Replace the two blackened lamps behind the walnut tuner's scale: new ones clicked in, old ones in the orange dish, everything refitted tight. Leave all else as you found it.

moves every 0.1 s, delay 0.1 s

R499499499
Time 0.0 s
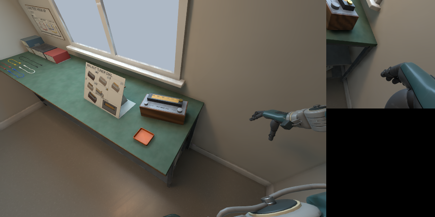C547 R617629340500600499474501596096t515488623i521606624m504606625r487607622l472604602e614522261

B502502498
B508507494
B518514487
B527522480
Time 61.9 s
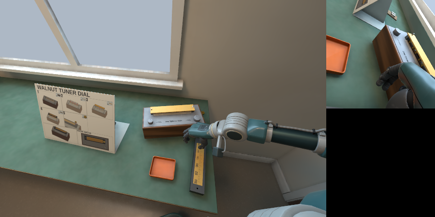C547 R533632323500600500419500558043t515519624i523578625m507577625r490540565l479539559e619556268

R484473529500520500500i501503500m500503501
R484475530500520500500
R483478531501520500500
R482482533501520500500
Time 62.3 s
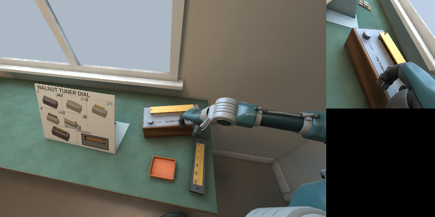C547 R527622336500600499438501578051t515514624i524580626m507580625r490540566l478539560e615555279

R481487535500520500500
R481490536500520500500
R480491536500520500500
R480490535501519500500
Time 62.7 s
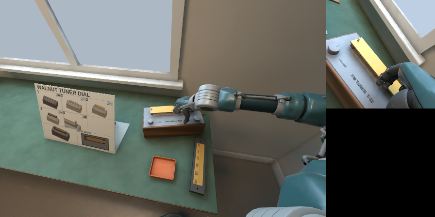C547 R520617350500600499462501592052t515514624i524580626m507580626r490540566l478539560e606553293

R480490536501519500500e470493532
R483492532501517500500
R487493525501514499500
R492495515500509499500
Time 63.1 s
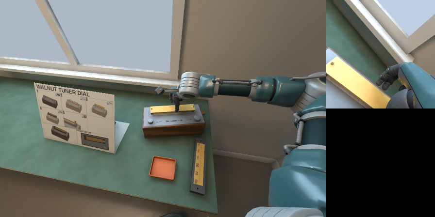C547 R513613364500600500486500599052t515514624i524580626m507580626r490540566l478539560e594550306

hold
R499499500
hold
hold
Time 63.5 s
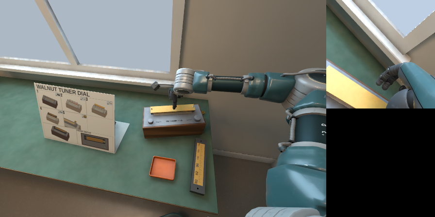C547 R511612367500600499491501600052t515514624i524580626m507580626r490540566l478539560e589549310

R499508499
R499517499501500500500
R500522499
R499520499t500503501i500497500m500497500
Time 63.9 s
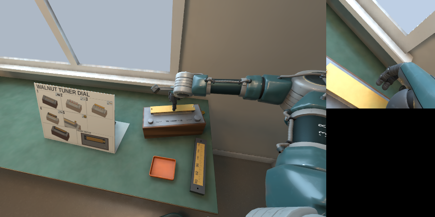C547 R511617367500600500491500600052t515514624i524580626m507580626r490540566l478539560e589551310

R499515499t500509501i500491500m500491500
R499510499t500502500i499499500m500499500
R500505498t500507499i499497499m500497499r500500499l501500499
Rt500510498i499496499m500496498r500500497l501500497
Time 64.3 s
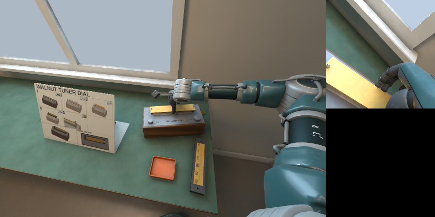C547 R511622367500600500491500600044t515518625i524576626m507576626r490540566l478539560e589554311

Rt501512498i500494499m500494498
Rr500500497l501500497
Ri500495499m499494499r500500497l501500497
hold
R499497499r500500497l500500498
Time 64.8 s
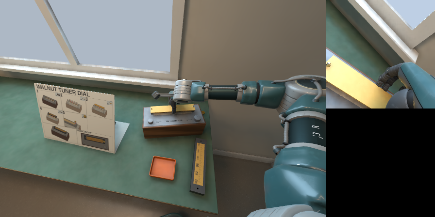C547 R511623367500600500491500600040t515520624i524575625m507575625r490540562l479539556e589554311

R499492499r500500497l500500498
R499486499
R500480498r500501498l500501498e504489497
R500475496
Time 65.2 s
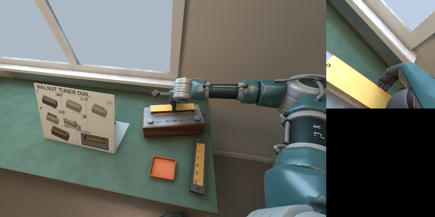C547 R511620367500600500491500600040t515520624i524575625m506575625r490540559l479539553e589553310

R502477488500501499500
R506486475500503498500t500511498r499501499l500501499
R511496462500505497500
R513503454500506497500
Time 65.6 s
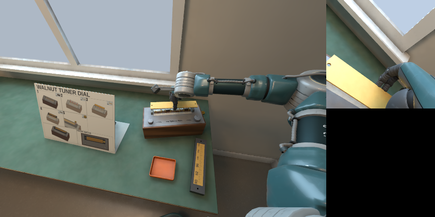C547 R513613362501600500493500600040t515520624i524575625m506575625r490541557l479541552e591550308

R513507450499507497500r500501499l500501499e512500489
R513508450499507496500
R513509451499507496500
R513511453499507496500
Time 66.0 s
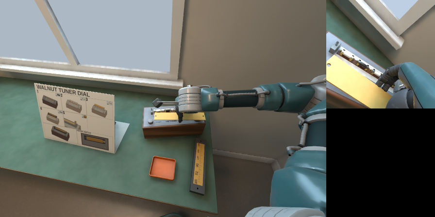C547 R518614344505600500502500600040t515520624i524575625m506575625r490542556l478542551e596550304

R512520460499508496500
R508532471499508495500
R504543481499507495500e485518513
R502548486499507496500e485521513
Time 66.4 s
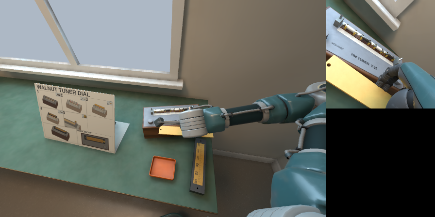C547 R523622329510599499513500599040t515520624i524575625m506575625r490542556l478542551e596555305

R502548488500507497500e484524511
R502547488500506497500e484527509
R501538491500505497500e486521508
R500527494
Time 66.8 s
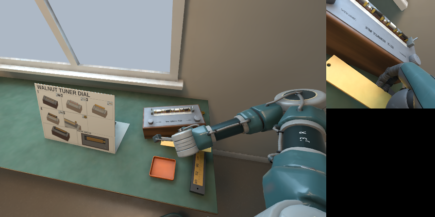C547 R525642323515599497522500598040t515520624i524575625m506575625r490542556l478542551e589565309

R500516497
R500510498
R500505499
hold
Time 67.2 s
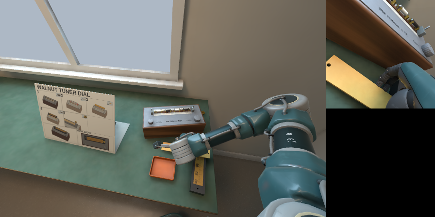C547 R525650322516599496524500597040t515520624i524575625m506575625r490542556l478542551e587569311

R499500499
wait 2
Rt500505500i499497500m500497500
Rt501500500i500500501m500499500
Rt500499500i500501500m500501500
Rt500499500i500502500m500502500
Rt500498500i500502500m500503500
Rt500497500i500503500m500503500
Ri500502500
